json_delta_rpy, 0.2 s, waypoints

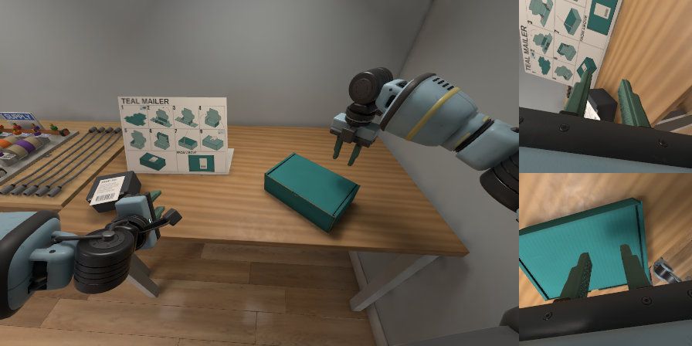R 607 -329 981, 0 0 -100, -80 -60 0, 38. L 538 208 947, 90 0 -43, -43 0 -90, 35. Base. Head -8 42. Camera 192 -12 1330, 74 -10 -67, -14 -99 0

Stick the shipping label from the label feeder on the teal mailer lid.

{"right": {"position": {"x": 0.1, "y": 0.3, "z": 0.0}, "rotation": {"roll": 0.1, "pitch": 0.0, "yaw": 0.1}}, "left": {"position": {"x": 0.2, "y": 0.4, "z": -0.2}}, "base": {"forward": -6.7, "left": -14.1, "turn_left": 2.1}, "head": {"pan": -0.1, "tilt": 0.0}}
